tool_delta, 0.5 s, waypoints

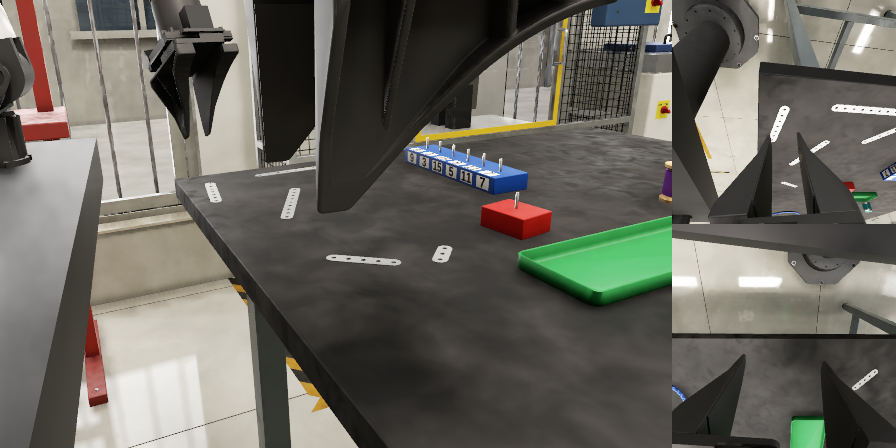R -15 50 223, -1 100 2, -35 -2 94, 75. L -178 117 696, 26 90 -34, 79 0 62, 26. Camera 186, -1 34 94, 100 2 0

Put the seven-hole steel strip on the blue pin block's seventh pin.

L487495559521485537500
